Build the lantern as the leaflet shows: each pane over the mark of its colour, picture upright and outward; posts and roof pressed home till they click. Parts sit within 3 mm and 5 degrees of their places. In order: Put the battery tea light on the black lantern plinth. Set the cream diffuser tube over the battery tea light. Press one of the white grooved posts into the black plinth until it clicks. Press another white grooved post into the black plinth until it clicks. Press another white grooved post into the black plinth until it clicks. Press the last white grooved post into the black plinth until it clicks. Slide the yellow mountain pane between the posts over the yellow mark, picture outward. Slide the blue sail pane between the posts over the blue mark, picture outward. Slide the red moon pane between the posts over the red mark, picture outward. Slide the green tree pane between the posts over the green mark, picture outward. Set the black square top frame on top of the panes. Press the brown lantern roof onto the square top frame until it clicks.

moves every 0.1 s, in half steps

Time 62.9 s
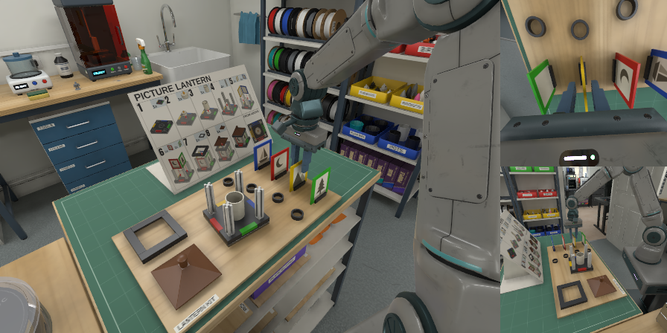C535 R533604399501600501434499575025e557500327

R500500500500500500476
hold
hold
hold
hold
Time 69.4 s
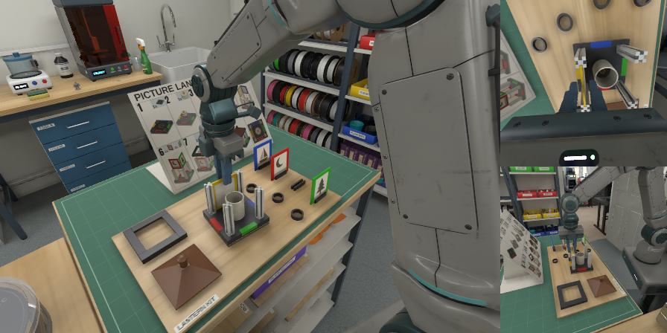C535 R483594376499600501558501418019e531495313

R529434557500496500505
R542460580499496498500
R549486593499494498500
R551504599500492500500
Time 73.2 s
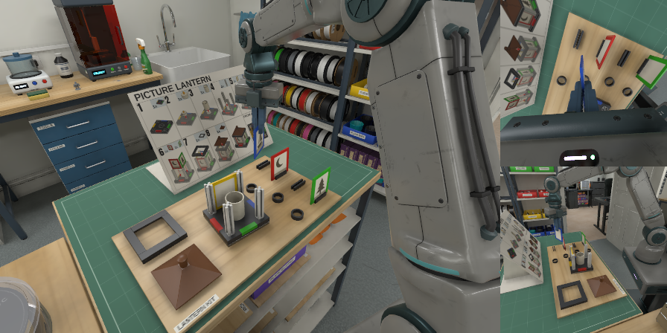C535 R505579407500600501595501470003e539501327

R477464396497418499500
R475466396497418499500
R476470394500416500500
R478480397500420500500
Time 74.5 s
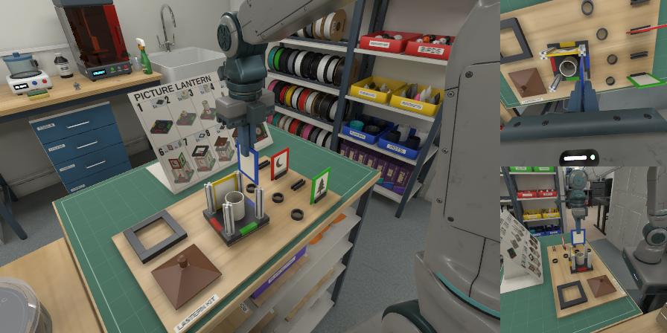C535 R498575373500600500582500558003e544490303

R500508500
R501510502
R501508502
R500510500
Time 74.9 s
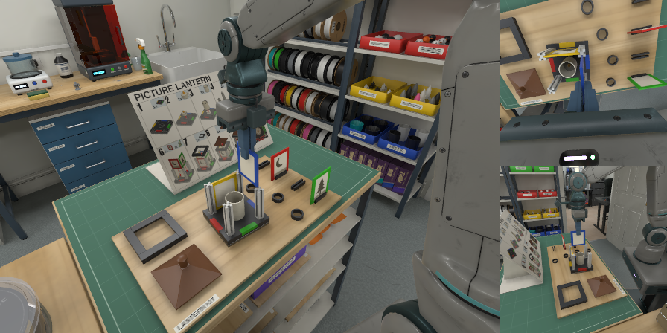C535 R498577373500600500582500558003e544490304

R500510500
R500510500
hold
hold
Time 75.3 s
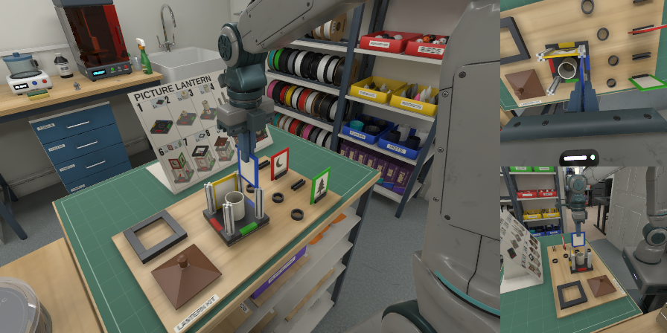C535 R498578373500600500582500558003e543490304

hold
R500524500
R502550499
R502566499
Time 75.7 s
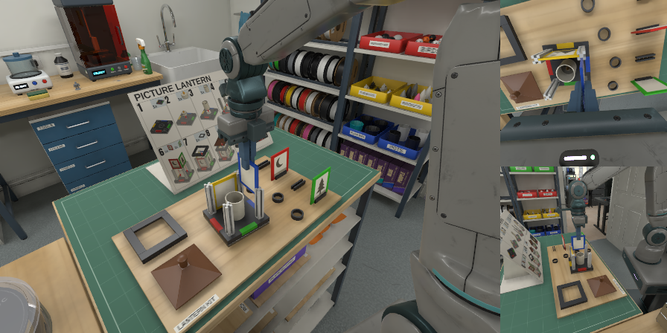C535 R498585373500600500582500558003e543491306

R500568500
R500560500
R500548500
R501530497
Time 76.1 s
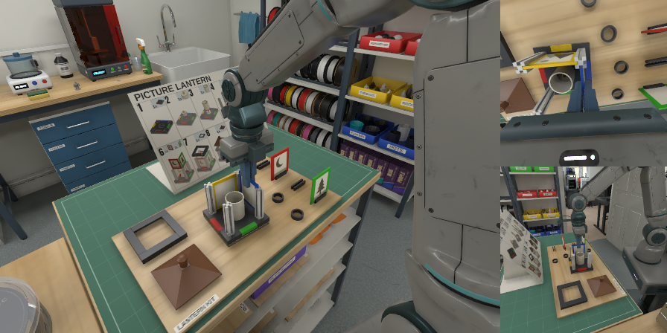C535 R498597373500600500582500558003e541493312

R499516498
R500506500
hold
hold
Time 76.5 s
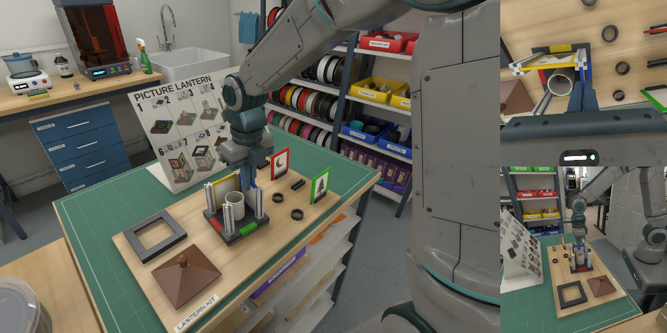C535 R498598373500600500582500558003e541493313

R500500500500500500516
hold
hold
hold
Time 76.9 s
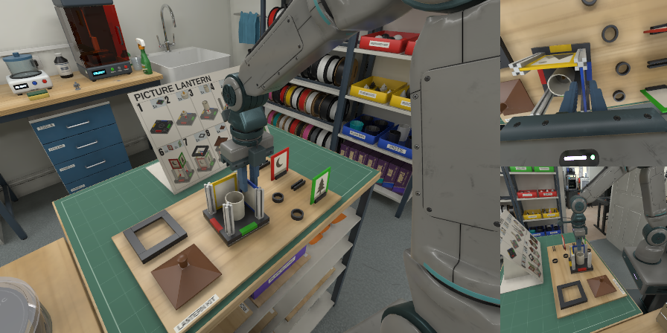C535 R498598373500600500582500558019e541493313

hold
hold
R500472500
R501442504500496500500
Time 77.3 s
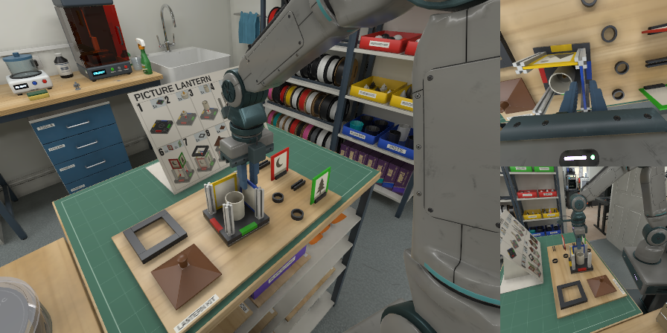C535 R498594373500600500582500558019e541493311

R514426521500474500500
R526430544500448500505
R536456564500426500500
R541484572500414500500
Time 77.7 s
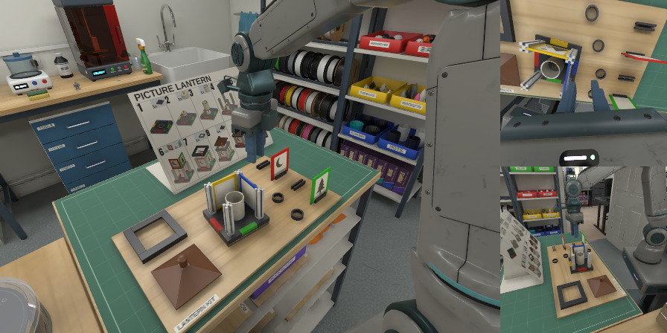C535 R504582383500600500551500586024e544492311

R544506575500408500500
R547514577500406500500e528524560
R544518575502406499500e531528563
R545522577502406499500
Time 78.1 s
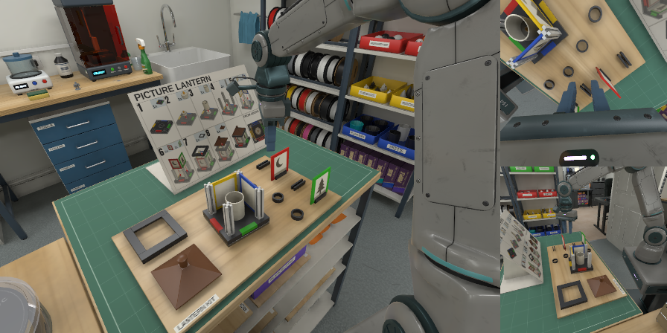C535 R513585399500600500485500599024e550497323

R544528575502406499500
R543534572502412499500
R531542550503436501500
R517544528501462502500
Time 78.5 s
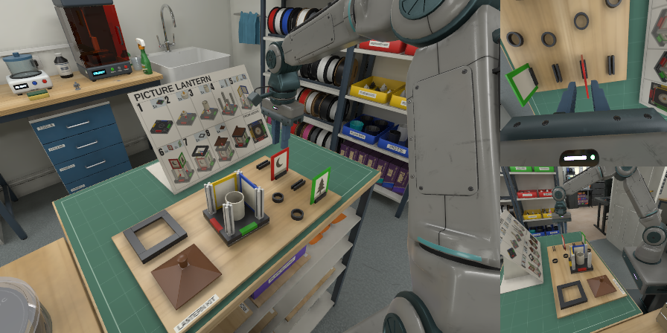C535 R521593412500600501436499577024e556505336

R506528511500484500500
R501510504
R499502498502500499500
R499500498
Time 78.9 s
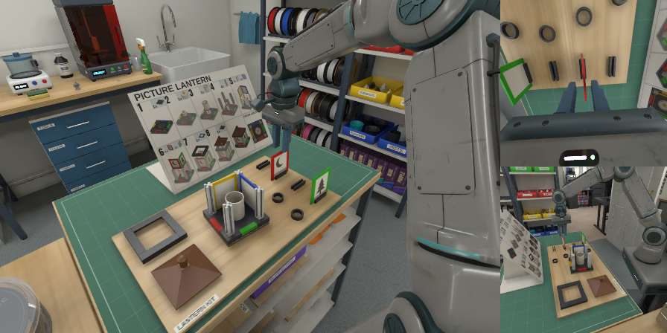C535 R522596413500600501433499574024e557507338

hold
R500502500
R500514500
R500530500
R500536500
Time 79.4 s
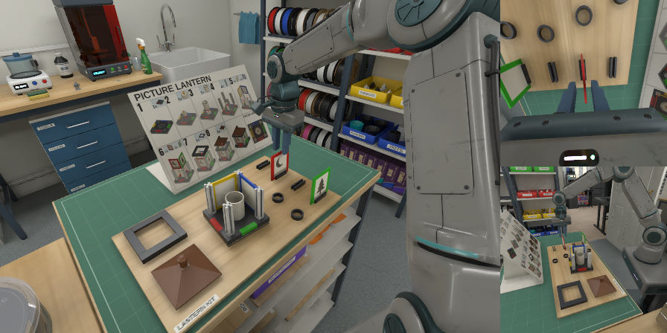C535 R521599413500600501433499574024e557508339

R499532498
R499522498
R500512500
hold
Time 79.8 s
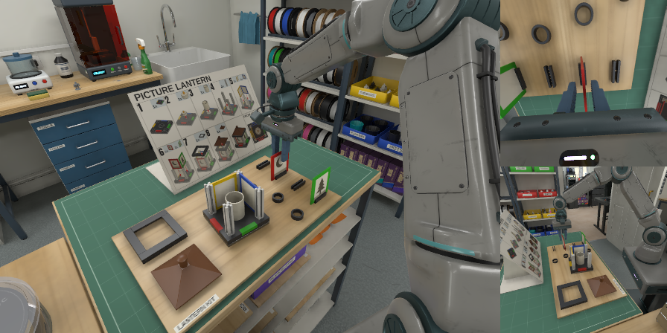C535 R521604413500600501433499574024e557509340

R502502499
hold
hold
R500500500500500500476
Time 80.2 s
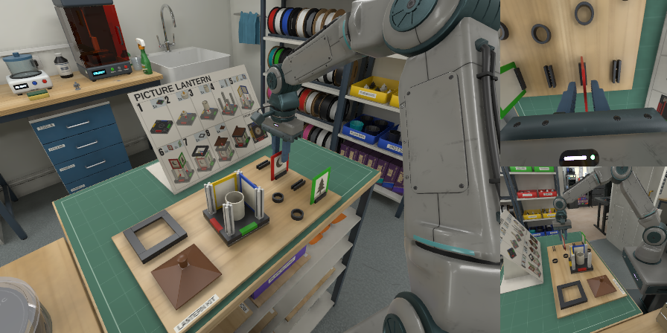C535 R521604413500600501433499574024e557509340

hold
hold
hold
hold
hold
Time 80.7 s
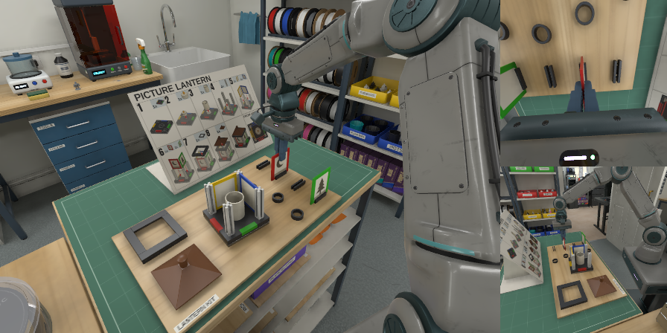C535 R522604413500600501433500574003e557509341

R498472501
R497444499500504500500
R489420487501514502500
R477414472500526500500
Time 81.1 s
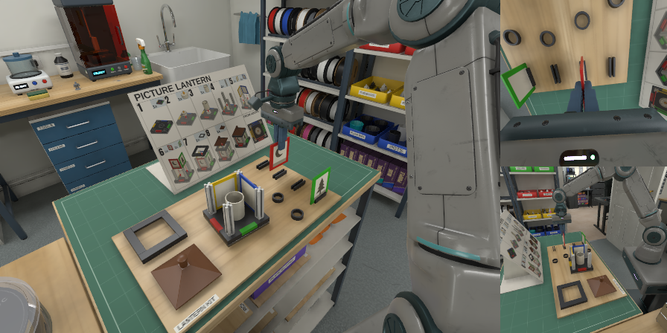C535 R521594412500600501436499577003e556506336

R465420455500540500500
R454432444500552500500
R449444436498562501500
R445452431497566499500
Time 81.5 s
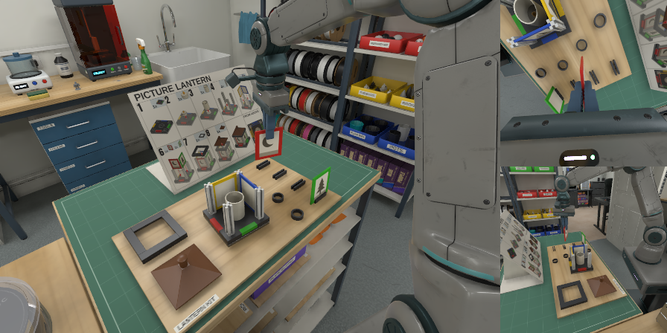C535 R510578399500600501474499597003e550498324

R442460428497570499500
R440466424500572500500
R440470424500572500500
R438472424498572501500
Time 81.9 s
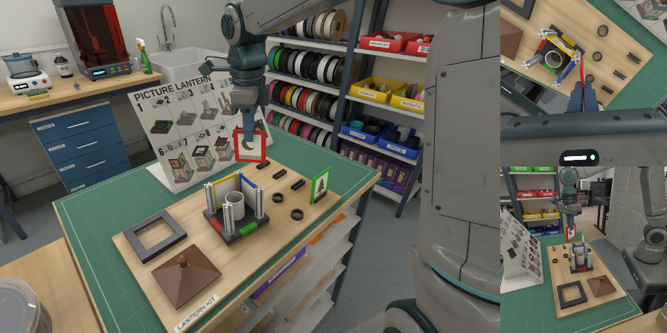C535 R497571382501600501526499597003e545492312

R438476424498574501500
R438482423498574501500
R440496422500574500500
R442512429500568500500
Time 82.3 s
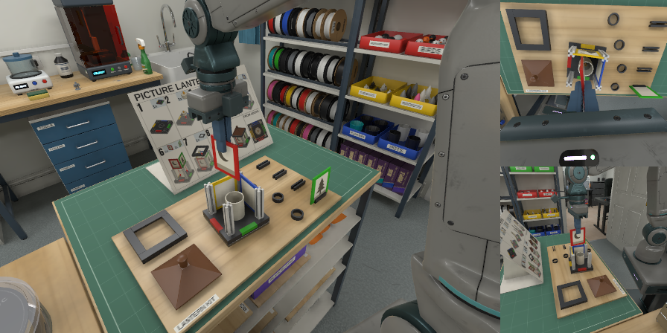C535 R484569366501600501572499570003e541490303

R461532452500546500500
R483542476498522501500
R495530493498508501500
hold
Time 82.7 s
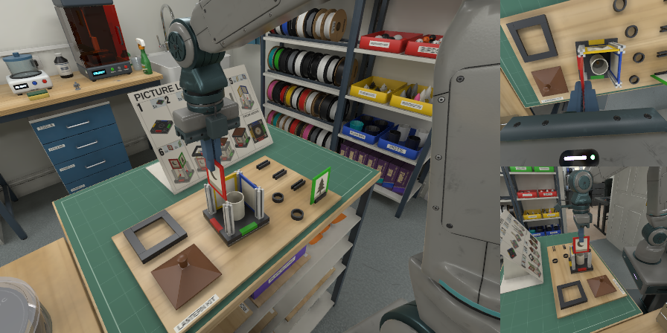C535 R480575361501600500582499557003e540490303

hold
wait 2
R500500500
R500502500
R500506500
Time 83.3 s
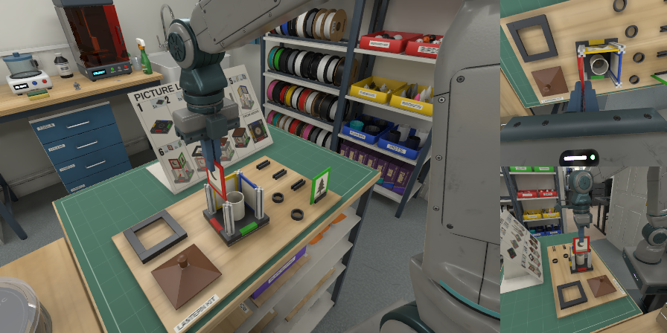C535 R480575361501600500582499558003e540490303

R500508500
R501510502
R501510502
R500510500
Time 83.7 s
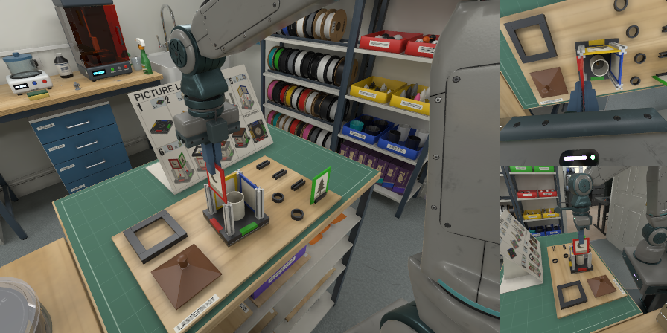C535 R480578362501600500582499558003e539490303

R499508498
R500506500
hold
R500500500
hold
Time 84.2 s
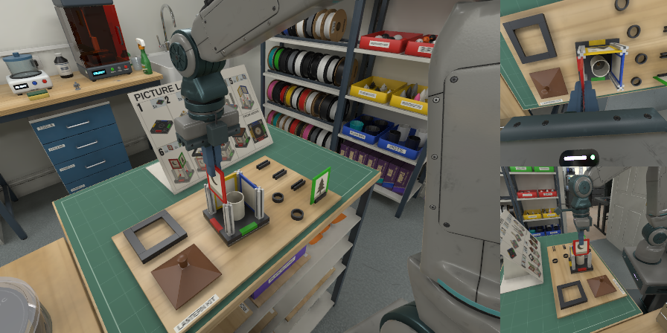C535 R480579362501600500582499558003e539490304

R500508500
R500532500
R500554500
R502566499
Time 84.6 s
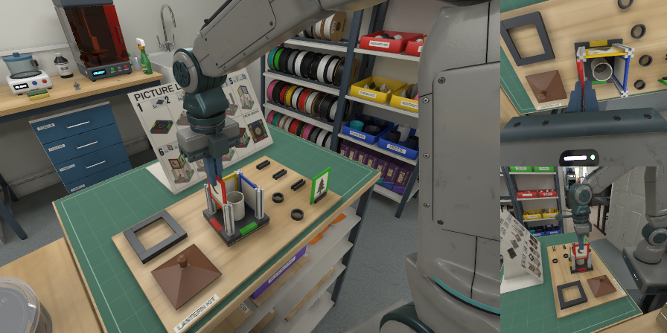C535 R480587362501600500582499558003e538491306

R502564499
R500558500e495510527
R500544500e498510524
R500526500
